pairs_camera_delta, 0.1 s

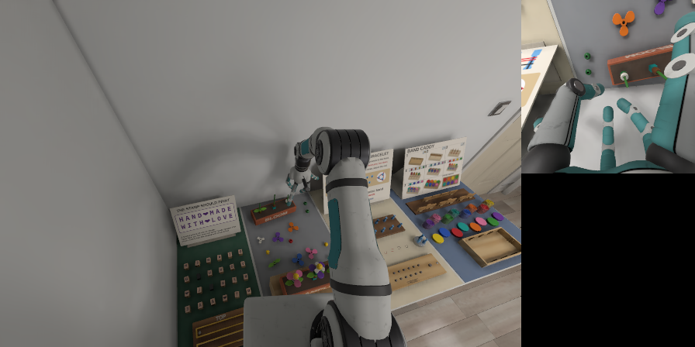R 186 71 1067, 2 66 75, -70 -53 48, 30, tips 0 -23 147, 112 -36 129, 14 19 147, -13 19 147, -110 -35 132. Base. Camera 1009, 0 -69 -73

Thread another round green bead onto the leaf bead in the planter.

position x=+9 y=+7 z=+16 rotation rx=-1.0 ry=-6.2 rz=-5.8 grip=+1 thumb thumb_x=+0 thumb_y=+0 thumb_z=+0 index index_x=+0 index_y=+0 index_z=+0 middle middle_x=+0 middle_y=+0 middle_z=+0 ring ring_x=+0 ring_y=+0 ring_z=+0 little little_x=-3 little_y=-1 little_z=-3 | base forward=+0 left=+0 turn_left=+0.0
